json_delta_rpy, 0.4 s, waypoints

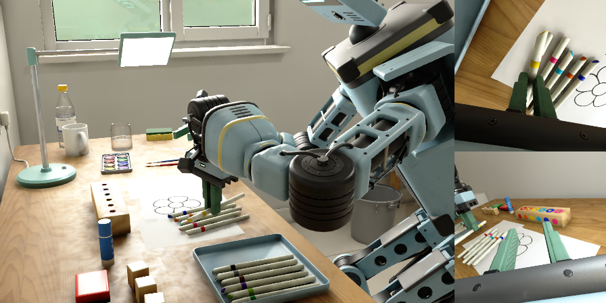R 599 -66 129, 41 91 -6, 91 -41 -1, 36. L 484 245 57, 1 -13 -99, 76 -65 9, 10. Base. Camera 363 1164 461, 9 -95 -29, -100 -9 -1

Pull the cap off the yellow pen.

{"right": {"position": {"x": -4.6, "y": 7.6, "z": 0.0}, "rotation": {"roll": 0.7, "pitch": 3.6, "yaw": -0.5}}, "left": {"position": {"x": 32.8, "y": -37.3, "z": 30.4}, "rotation": {"roll": -13.9, "pitch": 2.8, "yaw": 25.9}, "grip": 0.00}, "base": {"forward": 0.1, "left": 0.0, "turn_left": 0.0}}
